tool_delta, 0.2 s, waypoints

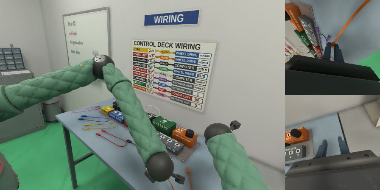R 365 427 520, 51 68 52, 71 0 -70, 36. L 86 517 512, 9 71 70, -66 56 -50, 11. Base. Camera 587, 1 34 94, 100 -4 0

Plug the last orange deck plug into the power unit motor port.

R463452489510500490500 L469537485501505455489 B500500500
